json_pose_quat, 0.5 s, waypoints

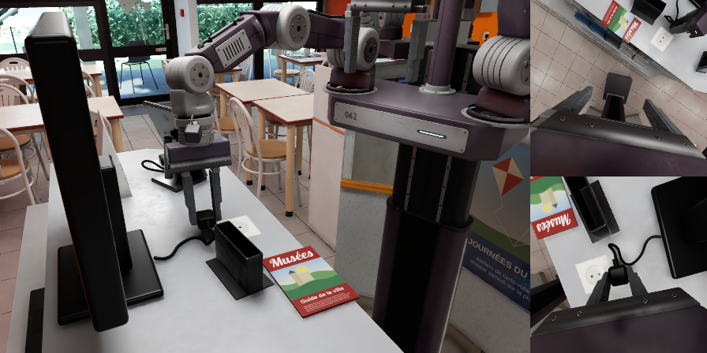R 605 -133 39, 7 15 -99, 91 -42 0, 35. L 341 53 301, 0 0 -100, 0 -100 0, 110. Camera 1001 427 434, -64 -64 -42, -71 71 -1
{"right": {"position": [0.605, -0.133, 0.039], "rotation": [0.044, -0.839, -0.538, -0.069], "gripper": 0.035}, "left": {"position": [0.341, 0.053, 0.301], "rotation": [0.000, -1.000, 0.000, 0.001], "gripper": 0.110}}

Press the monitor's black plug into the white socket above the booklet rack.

{"right": {"position": [0.601, -0.135, 0.056], "rotation": [0.043, -0.839, -0.539, -0.070], "gripper": 0.025}}
